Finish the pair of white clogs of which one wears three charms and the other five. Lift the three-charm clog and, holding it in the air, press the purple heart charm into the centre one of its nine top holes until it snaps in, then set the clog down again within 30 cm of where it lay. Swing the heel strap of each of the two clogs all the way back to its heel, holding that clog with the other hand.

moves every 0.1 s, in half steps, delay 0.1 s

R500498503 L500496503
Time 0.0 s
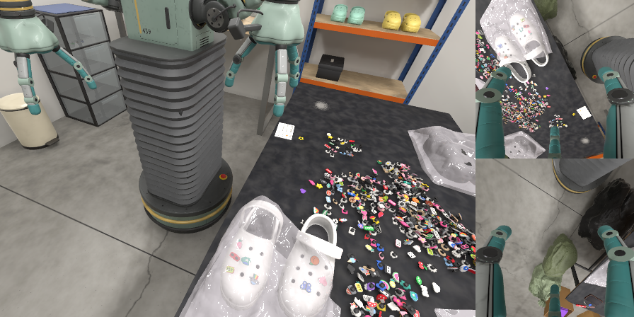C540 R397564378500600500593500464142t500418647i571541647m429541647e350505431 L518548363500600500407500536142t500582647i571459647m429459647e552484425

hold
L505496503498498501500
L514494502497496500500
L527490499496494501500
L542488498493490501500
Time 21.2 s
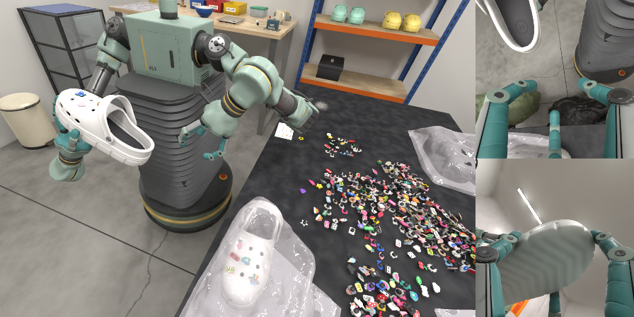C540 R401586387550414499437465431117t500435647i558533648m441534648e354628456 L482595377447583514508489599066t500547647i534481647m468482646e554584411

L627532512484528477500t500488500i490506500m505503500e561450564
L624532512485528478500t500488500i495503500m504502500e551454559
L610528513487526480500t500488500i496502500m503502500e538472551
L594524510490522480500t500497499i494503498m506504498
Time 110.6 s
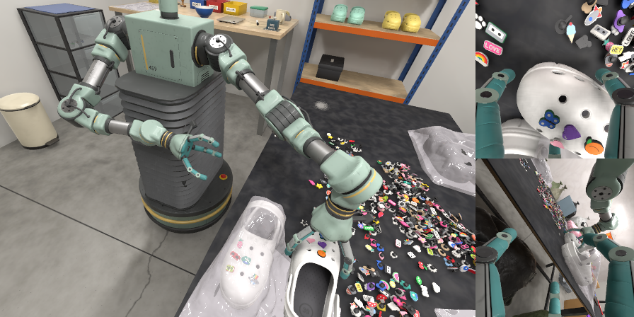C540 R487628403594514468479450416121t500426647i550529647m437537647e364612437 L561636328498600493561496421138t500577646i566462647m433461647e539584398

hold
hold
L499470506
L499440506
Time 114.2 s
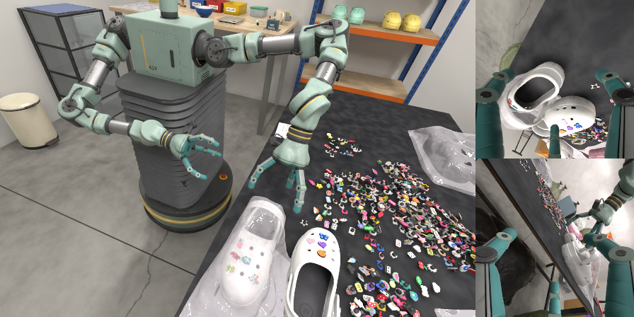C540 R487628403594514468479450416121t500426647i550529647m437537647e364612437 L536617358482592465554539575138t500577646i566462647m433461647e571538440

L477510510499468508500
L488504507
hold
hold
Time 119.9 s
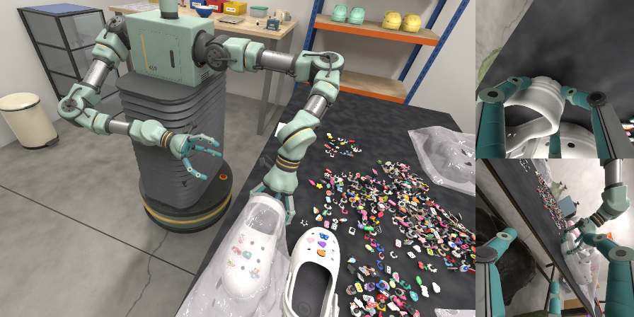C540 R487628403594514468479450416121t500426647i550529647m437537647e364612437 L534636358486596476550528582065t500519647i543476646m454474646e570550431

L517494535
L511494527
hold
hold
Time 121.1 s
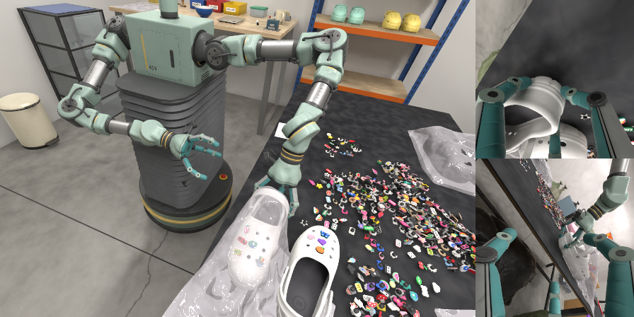C540 R487628403594514468479450416121t500426647i550529647m437537647e364612437 L537636363486596476549528582065t500519647i543476646m454474646e569543433

L510496520
L517496528497500500500
L519496531
L519496531
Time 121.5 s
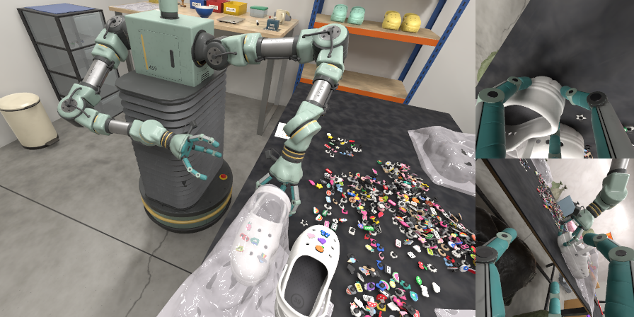C540 R487628403594514468479450416121t500426647i550529647m437537647e364612437 L539636365486596476549528582065t500519647i543476646m454474646e569541434

L519494531
L519494531
L519494531
L515496522
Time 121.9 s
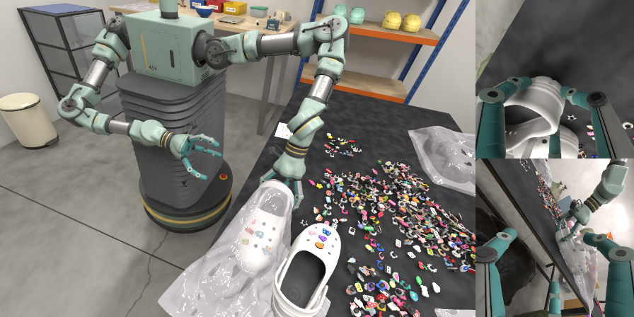C540 R487628403594514468479450416121t500426647i550529647m437537647e364612437 L542636370486596475550528582065t500519647i543476646m454474646e569536437

L508496514
L502496506500498500500
hold
hold
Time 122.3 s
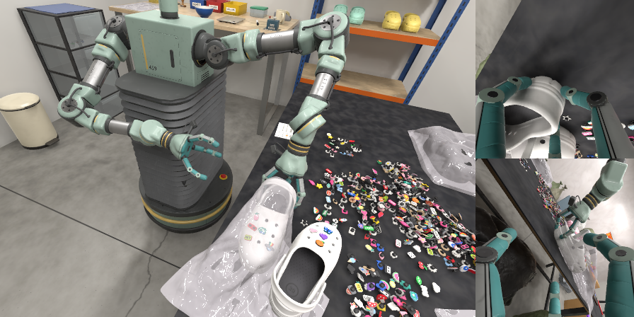C540 R487628403594514468479450416121t500426647i550529647m437537647e364612437 L543636372486596476549528582065t500519647i543476646m454474646e569534439

Lt500501500i496500501m503501501
Lt500501499i494501500m505502501
L500496503i491501500m507503501
Li488502499m511504500
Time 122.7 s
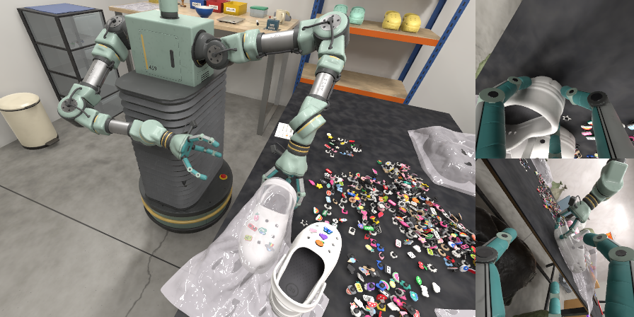C540 R487628403594514468479450416121t500426647i550529647m437537647e364612437 L543636372486596476549528583066t500520646i543476647m453474647e569534438

Li486502499m514505499
Li484502498m516505498
L504494502501502504500
L508492501508504514500
L514492499513504523500
L516490500516506530500
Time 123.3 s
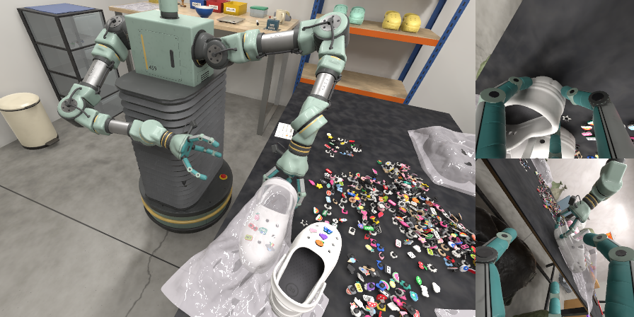C540 R487628403594514468479450416121t500426647i550529647m437537647e364612437 L544635372483596477549528582065t500520646i543477647m454475647e570535439

L514490499516506533500
L514488499516508533500t500499501i497500500m504500500
L514488499516508533500i496500499m506499499
L514490499516508533500i494501498m509498499
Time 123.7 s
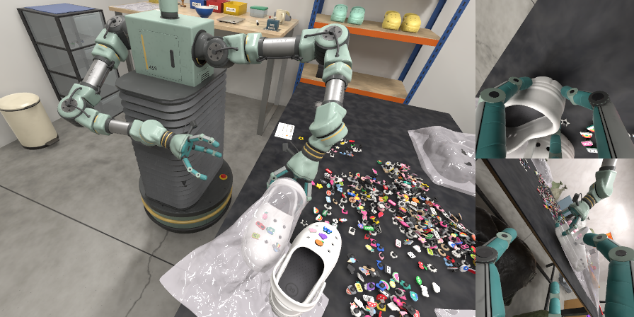C540 R487628403594514468479450416121t500426647i550529647m437537647e364612437 L546634372466593486547529584065t500520646i543476647m453475647e572543440

L514490499514506530500i491502498m513498499
L511492501511506524500i488503498m515499499
L510492503509504518500i486504498m518500499
L508494504507504515500e502548493
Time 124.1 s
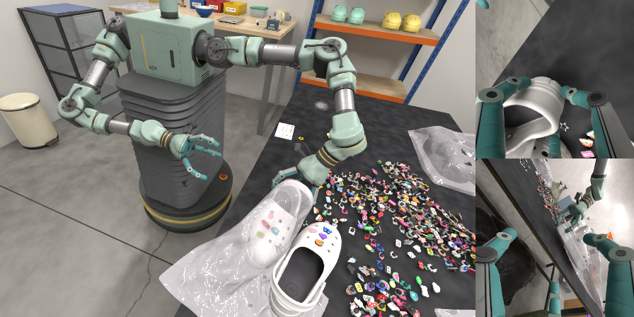C540 R487628403594514468479450416121t500426647i550529647m437537647e364612437 L549633372451587495544530584066t500519647i544475646m454473646e573550438

L508494504506502513500e505554496
L507494509503504510500e507548502
L511494517503502508500e506534508
L513494526502502503500e508518514
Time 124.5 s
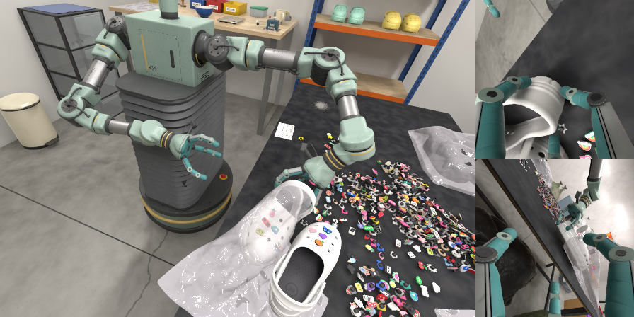C540 R487628403594514468479450416121t500426647i550529647m437537647e363612437 L550633372444583499543530585065t500519647i544476646m455472646e573557438

L516496530e509508518
L516496533e509502521
L516496533e509502518
L511498524
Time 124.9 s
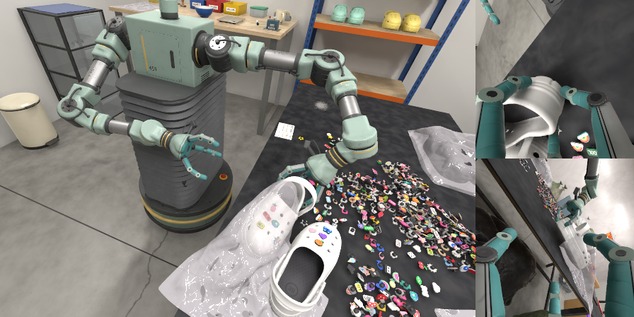C540 R487628403594514468479450416121t500426647i550529647m437537647e363612437 L552632376442582501544530585065t500519647i544477646m455471646e575559441

L507496515
hold
hold
hold
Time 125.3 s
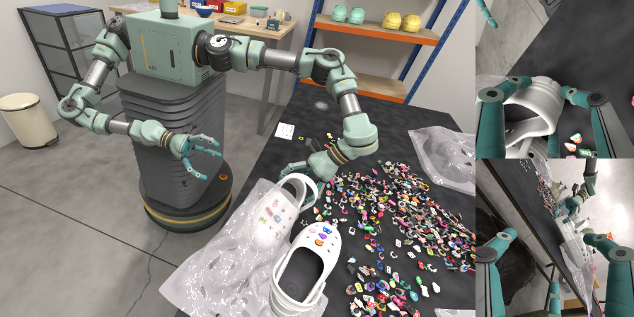C540 R487628403594514468479450416121t500426647i550529647m437537647e364612437 L554632379443582501544530585065t500519647i544477646m455471646e576559444

hold
hold
hold
hold
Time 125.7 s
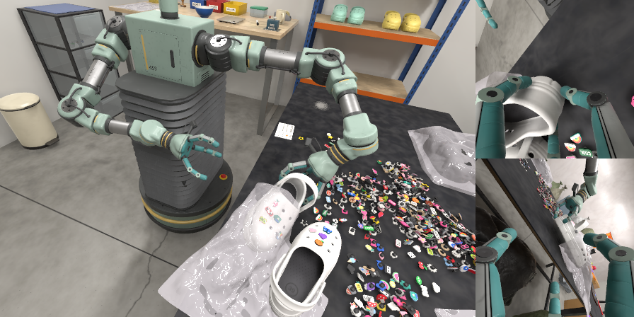C540 R487628403594514468479450416121t500426647i550529647m437537647e364612437 L554632379443582501544530585065t500519647i544477646m455471646e576559444

hold
hold
hold
hold
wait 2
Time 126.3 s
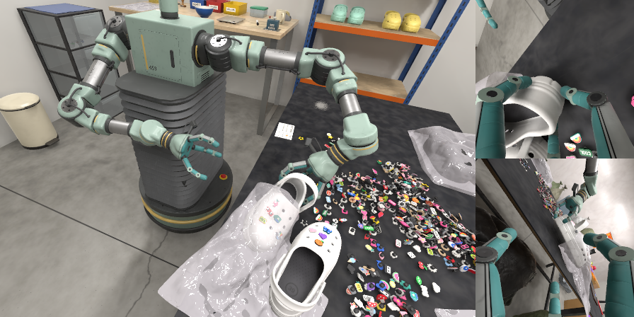C540 R487628403594514468479450416121t500426647i550529647m437537647e364612437 L554632379443582501544530585065t500519647i544477646m455471646e576559444

hold
hold
hold
hold
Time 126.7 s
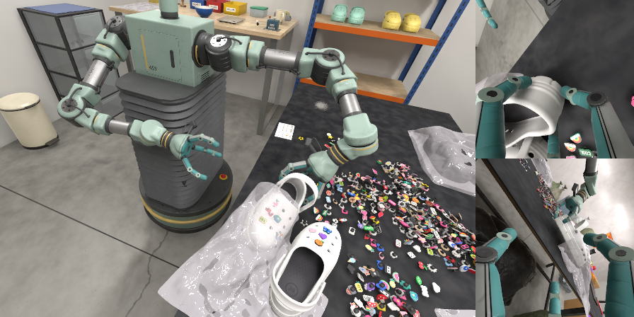C540 R487628403594514468479450416121t500426647i550529647m437537647e364612437 L554632379443582501544530585065t500519647i544477646m455471646e576559444

hold
hold
hold
hold
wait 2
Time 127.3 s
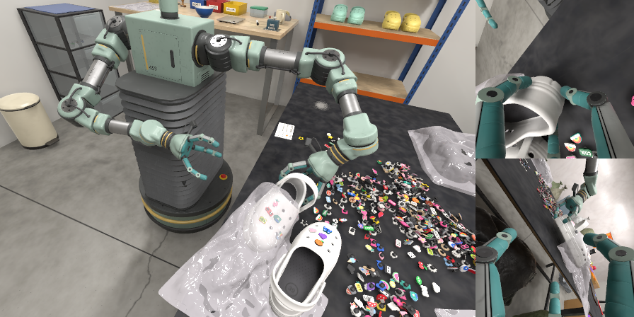C540 R487628403594514468479450416121t500426647i550529647m437537647e364612437 L554632379443582501544530585065t500519647i544477646m455471646e576559444

hold
L505498516499500498500
L511498530496500495500
L516498543494500492500
L517498548493500488500i495499501m501506500
L515498552489500483500i492498501m501510500
